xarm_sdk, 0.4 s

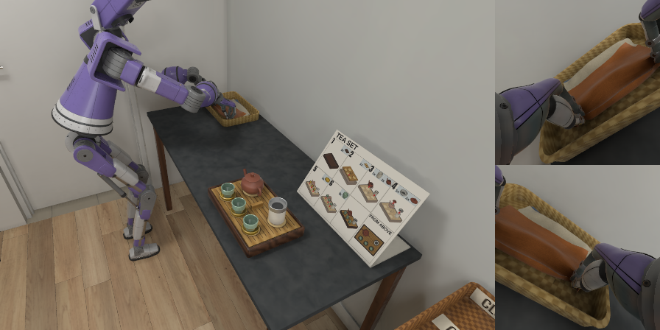R 599 -21 784, 4 0 -100, 100 0 4, 0, tips 15 44 125, 22 52 126, 3 49 125, -13 47 121. L 591 178 783, 5 0 -100, -100 0 -5, 0, tips 16 -40 125, 21 -51 126, 3 -46 123, -12 -47 122. Base. Camera -65 -1518 1636, 38 72 -59, 89 -45 3
right.set_servo_cartesian([599.1, -21.0, 784.2, 177.6, 0.1, 89.7])
right.set_gripper_position(0)
right.move_thumb(14.8, 43.6, 124.6)
right.move_index(21.8, 51.7, 126.1)
right.move_middle(2.5, 49.1, 125.0)
right.move_ring(-12.9, 46.6, 121.2)
left.set_servo_cartesian([591.4, 178.3, 783.1, -177.3, -0.1, -90.1])
left.set_gripper_position(0)
left.move_thumb(15.8, -39.9, 124.9)
left.move_index(21.5, -50.9, 125.8)
left.move_middle(2.8, -45.9, 123.1)
left.move_ring(-12.3, -47.1, 121.6)
base.move(0.0, 0.0, 0.0)

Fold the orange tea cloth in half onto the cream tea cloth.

right.set_servo_cartesian([603.0, -21.7, 793.9, 176.5, 0.0, 89.7])
right.move_thumb(20.9, 85.9, 98.7)
right.move_index(17.8, 24.3, 111.7)
right.move_middle(5.5, 36.5, 118.1)
right.move_ring(-12.9, 46.4, 121.1)
left.set_servo_cartesian([594.2, 178.8, 792.1, -176.5, 0.2, -90.1])
left.move_thumb(21.7, -83.8, 98.9)
left.move_index(18.4, -23.7, 111.0)
left.move_middle(4.9, -38.6, 118.2)
left.move_ring(-12.3, -47.4, 121.7)
base.move(0.1, -0.1, 0.0)
